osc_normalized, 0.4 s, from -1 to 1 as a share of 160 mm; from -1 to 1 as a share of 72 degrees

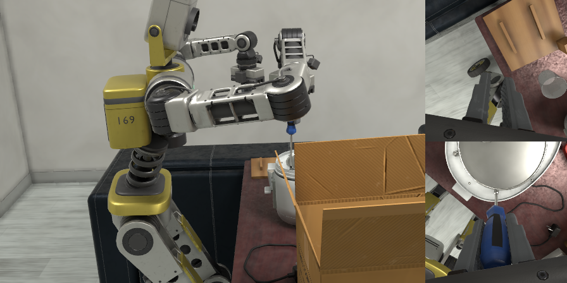R 365 -66 321, -2 3 -100, 76 -65 -4, 24. L 291 391 243, -1 0 -100, 69 -73 0, 15. Base. Camera 128 -1618 817, 1 94 -33, 100 -4 -7

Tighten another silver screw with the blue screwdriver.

[0.000, 0.001, -0.036, 0.000, -0.001, 0.019, 1.00, 0.000, 0.000, 0.000, 0.000, 0.000, 0.000, 0.74, 0.000, 0.000, 0.000]
